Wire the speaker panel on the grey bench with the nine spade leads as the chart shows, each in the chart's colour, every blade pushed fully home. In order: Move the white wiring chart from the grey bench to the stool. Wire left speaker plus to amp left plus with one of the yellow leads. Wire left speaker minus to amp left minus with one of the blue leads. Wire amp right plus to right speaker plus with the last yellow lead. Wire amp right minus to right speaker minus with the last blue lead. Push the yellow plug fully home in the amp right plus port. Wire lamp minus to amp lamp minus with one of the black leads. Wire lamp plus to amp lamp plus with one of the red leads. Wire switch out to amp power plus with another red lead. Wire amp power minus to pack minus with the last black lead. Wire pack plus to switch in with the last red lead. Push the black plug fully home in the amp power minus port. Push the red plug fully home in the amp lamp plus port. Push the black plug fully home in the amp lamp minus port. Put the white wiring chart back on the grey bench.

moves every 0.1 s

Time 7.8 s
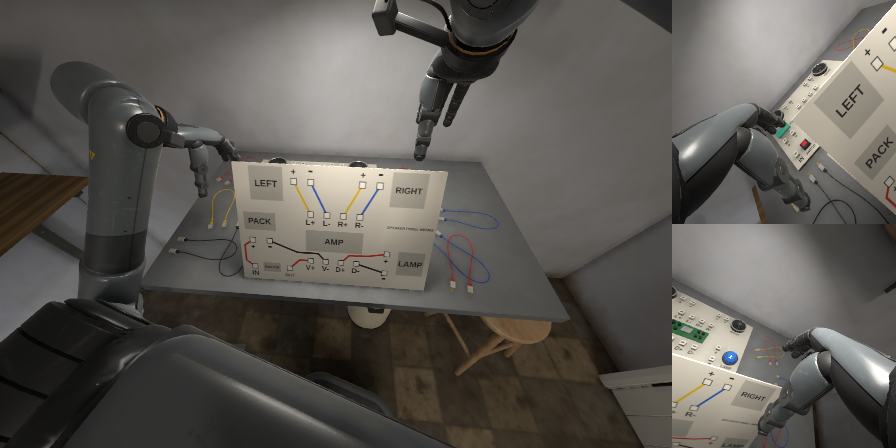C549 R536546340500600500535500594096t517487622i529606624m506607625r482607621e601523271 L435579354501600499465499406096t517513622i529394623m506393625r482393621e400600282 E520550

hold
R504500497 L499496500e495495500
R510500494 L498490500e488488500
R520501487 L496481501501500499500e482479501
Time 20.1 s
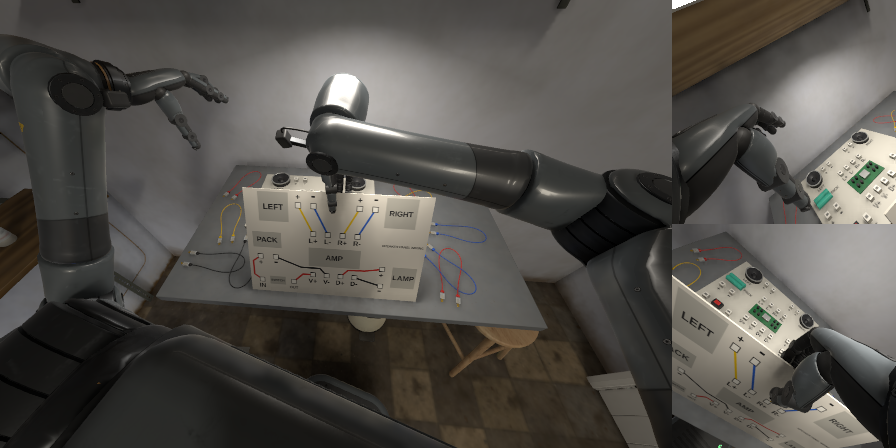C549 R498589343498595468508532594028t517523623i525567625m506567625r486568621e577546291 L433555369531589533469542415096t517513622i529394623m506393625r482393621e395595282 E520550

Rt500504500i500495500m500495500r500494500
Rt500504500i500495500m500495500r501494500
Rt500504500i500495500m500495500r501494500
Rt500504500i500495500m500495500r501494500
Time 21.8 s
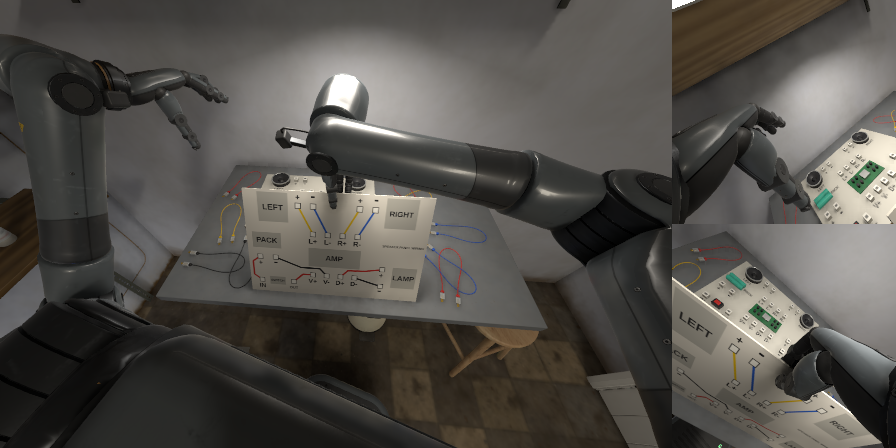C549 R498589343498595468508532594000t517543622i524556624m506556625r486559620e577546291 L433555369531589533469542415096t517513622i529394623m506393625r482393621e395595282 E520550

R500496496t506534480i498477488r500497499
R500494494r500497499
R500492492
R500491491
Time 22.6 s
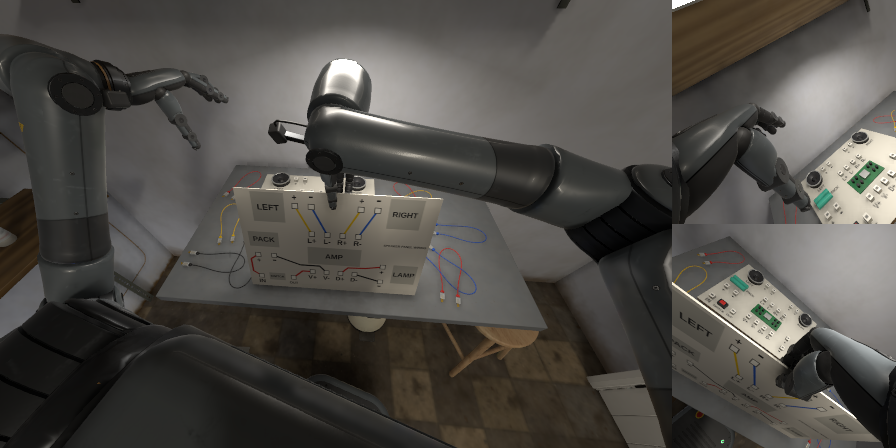C549 R498582337497595468507532595000t516543622i524555624m506556624r486557620e579544290 L433555369531589533469542415096t517513622i529394623m506393625r482393621e395595282 E520550

R500485490
R500487492
R499490494
R499493496
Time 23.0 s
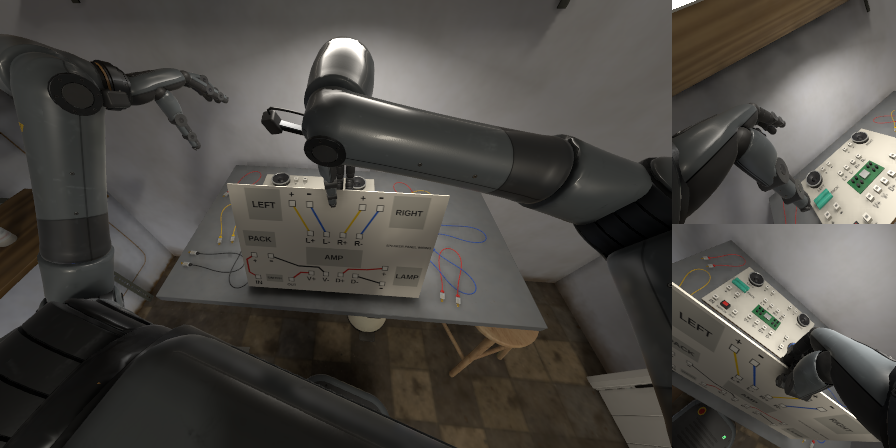C549 R497577333497595468508532595000t516543622i524555624m506556624r486557620e580542290 L433555369531589533469542415096t517513622i529394623m506393625r482393621e395595282 E520550

hold
R500498499
hold
hold
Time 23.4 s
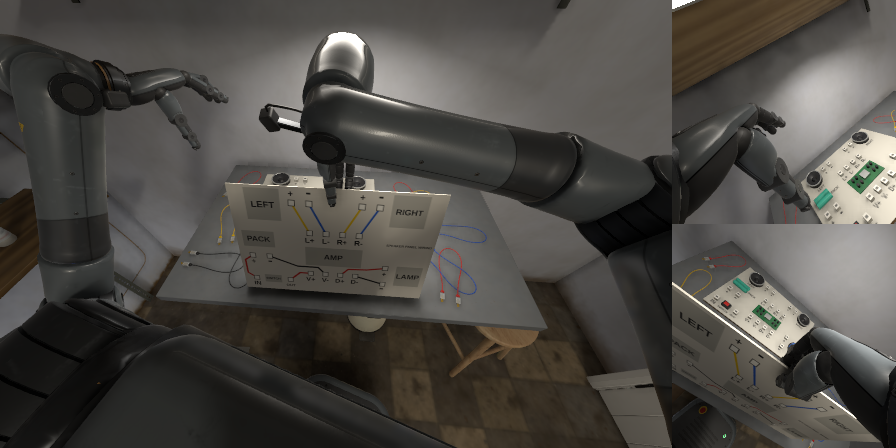C549 R497576333497595468507532594000t516543622i524555624m506556624r486557620e580542290 L433555369531589533469542415096t517513622i529394623m506393625r482393621e395595282 E520550

R505499500t508534480r500497499
R510499500500501500500
R518498500500503500500
R525498501500504500500
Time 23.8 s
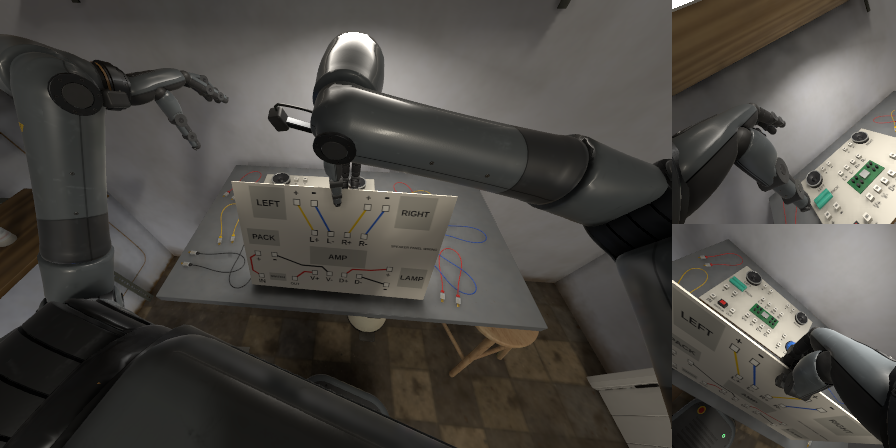C549 R501576333497595468509532594000t517543622i524555624m506556624r487557620e583542288 L433555369531589533469542415096t517513622i529394623m506393625r482393621e395595282 E520550

R532499501500504500500
R536499501499505500500e525499486
R537498501499505500500
R537497502500505500500
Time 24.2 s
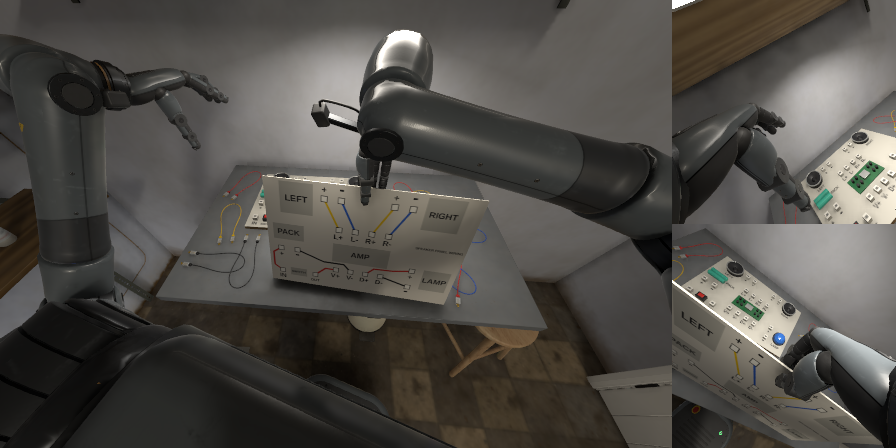C549 R514576333494595468515532594000t517543622i524555624m506556624r487557620e594543282 L433555369531589533469542415096t517513622i529394623m506393625r482393621e395595282 E520550

R536498501500505500500
R537498501500505499500
R537498501499505499500
R537498502499505500500
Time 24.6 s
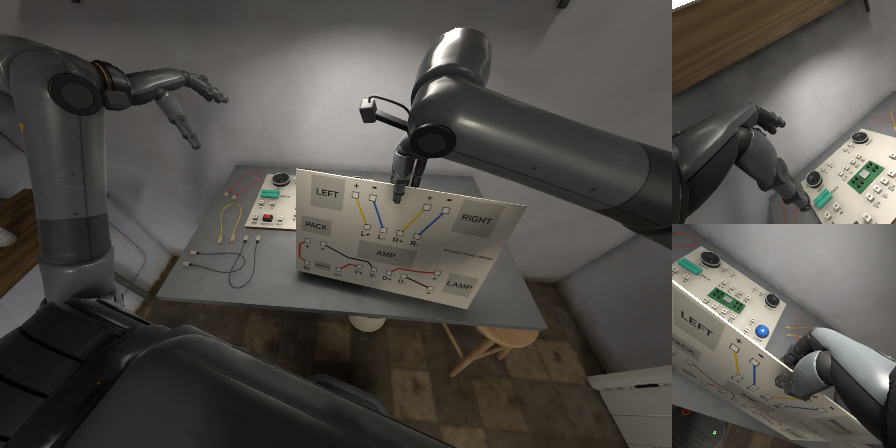C549 R532576334492595469523532592000t517543622i524555624m506556624r487557620e603544275 L433555369531589533469542415096t517513622i529394623m506393625r482393621e395595282 E520550

R537499502500505500500
R536498501500505500500
R532498501500505500500
R527499501500504500500
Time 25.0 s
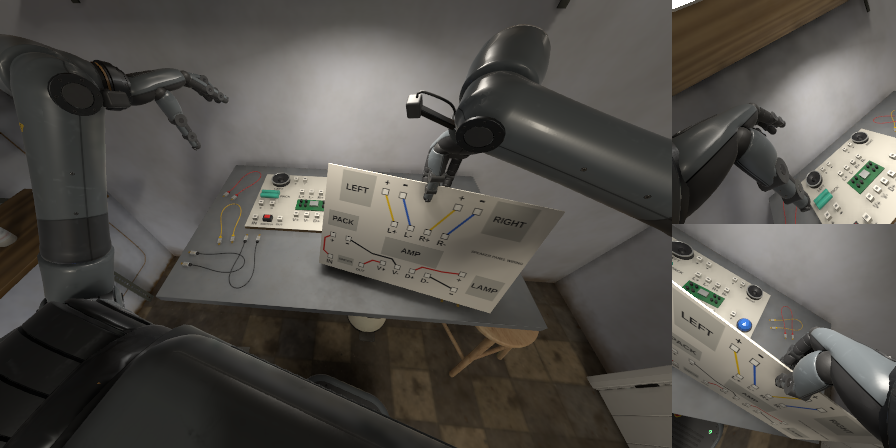C549 R547575334489595470530532590000t517543622i524555624m506556624r487557620e611545267 L433555369531589533469542415096t517513622i529394623m506393625r482393621e395595282 E520550

R520499501500503499500
R513499500
R506498500t507533481i498478489r500497499
hold
